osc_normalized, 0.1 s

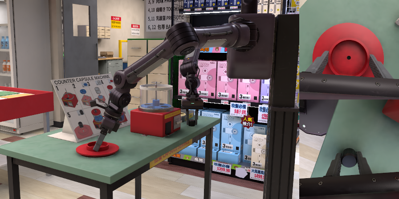R 315 -138 19, 0 0 -100, 96 26 0, 33. L 607 401 30, 41 13 -90, 31 -95 0, 88. Base. Camera 66 1577 420, 27 -95 -16, -96 -27 1

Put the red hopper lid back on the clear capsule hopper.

[0.000, 0.000, 0.000, 0.000, 0.000, 0.000, 0.55, 0.002, -0.003, 0.028, 0.000, 0.000, 0.000, -0.45, 0.000, 0.000, 0.000]
